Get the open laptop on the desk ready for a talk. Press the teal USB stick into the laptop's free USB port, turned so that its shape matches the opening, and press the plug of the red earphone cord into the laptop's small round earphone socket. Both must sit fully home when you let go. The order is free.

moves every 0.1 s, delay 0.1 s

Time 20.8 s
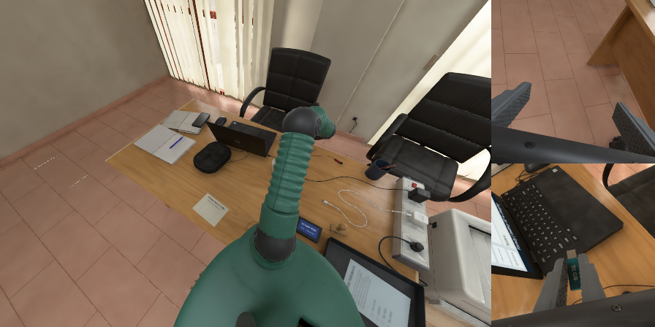C553 R549663417452571552573500568017e535572337 L369649169469566568583483554110e435557166 E442553

R508519507500488500500
R510529511500484500500
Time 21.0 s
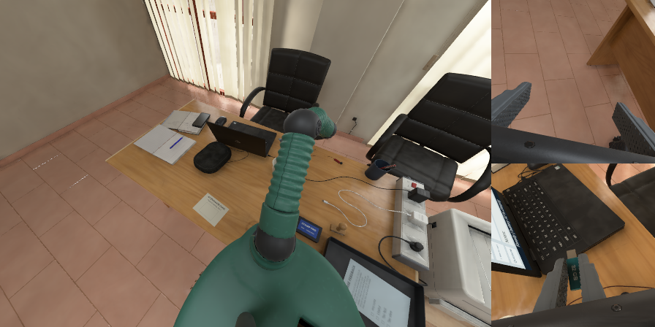C553 R551667419447571547567500575017e539578341 L369649169469566568583483554110e435557166 E442553

R511534513501483500500
R508535512501484500500
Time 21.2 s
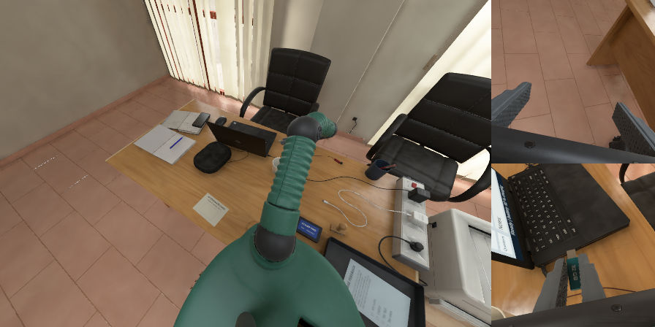C553 R553675422442571539556501583017e545589345 L369649169469566568583483554110e435557166 E442553

R505532510501486500500
R502525507501490500500
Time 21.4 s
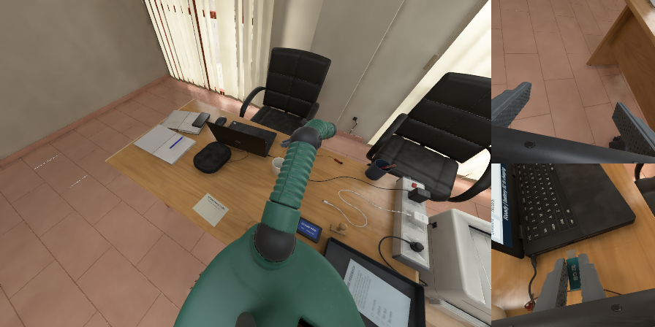C553 R554682424437571532546501589017e549601348 L369648169469566568583483554110e434557166 E442553

R500518504501493500500
R499508502
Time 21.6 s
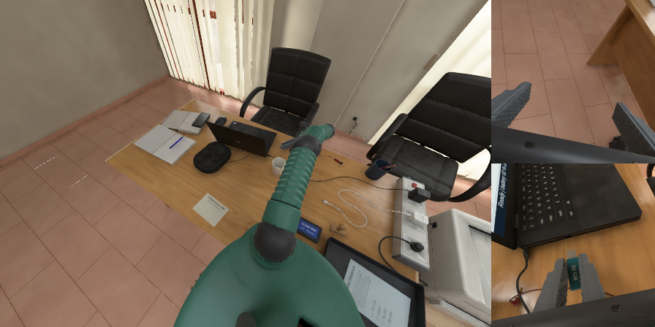C553 R554687425436571529541500591017e552609348 L369648169469566568583483554110e434557166 E442553

R499501500
hold
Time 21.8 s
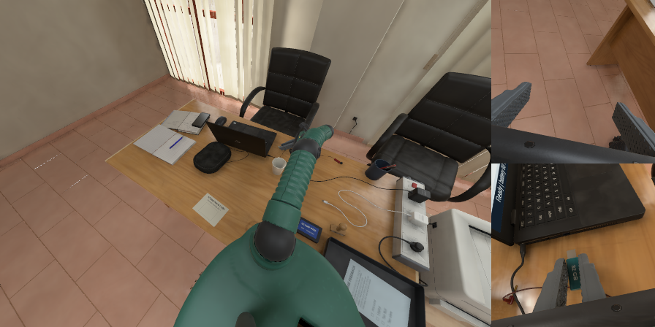C553 R554688425435571529541500591017e552610349 L369648169469566568583483554110e434557166 E442553

hold
hold
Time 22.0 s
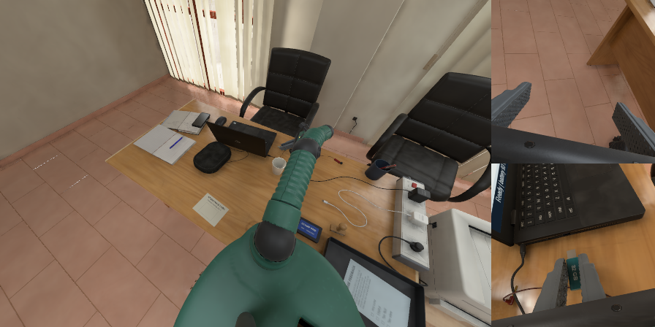C553 R554688425436571529541500591017e552610349 L369648169469566568583483554110e434557166 E442553

hold
hold
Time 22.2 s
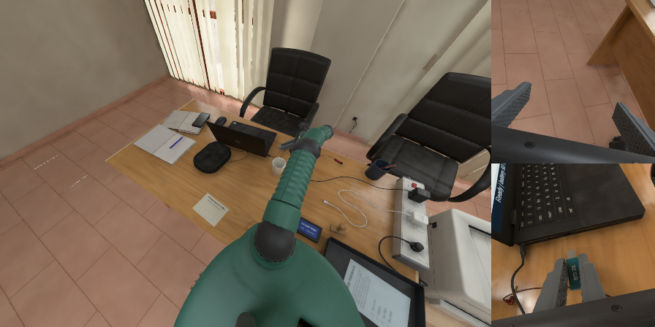C553 R554688425436571529541500591017e552610349 L369648169469566568583483554110e434557166 E442553

R501497499
hold
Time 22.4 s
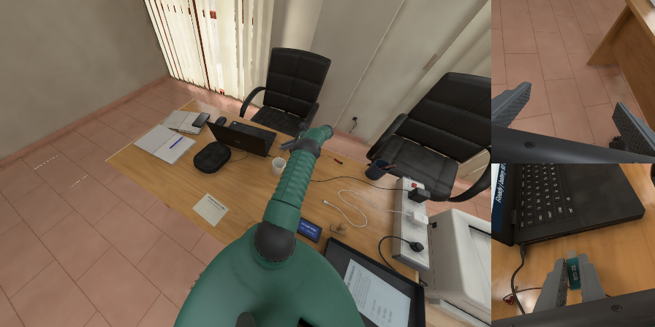C553 R554687425436571529541500591017e552610349 L369648169469566568583483554110e434557166 E442553

hold
hold
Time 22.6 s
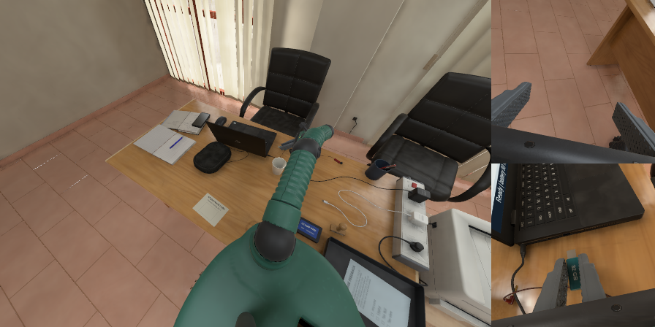C553 R554687425436571529541500591017e552610349 L369648169469566568583483554110e434557166 E442553

R495501500
R491504501
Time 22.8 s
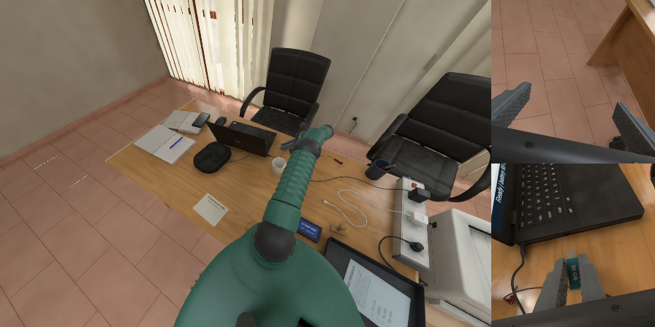C553 R553688425436571529541500591017e552610349 L369648169469566568583483554110e434557166 E442553

R488506502
R488506503
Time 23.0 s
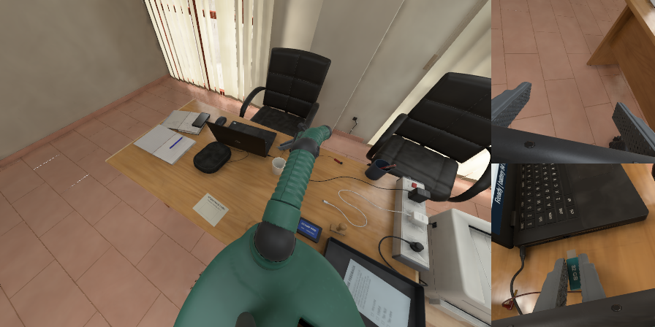C553 R551689426436571529541500591017e551610349 L369648169469566568583483554110e434557166 E442553

R488505503
R489503503
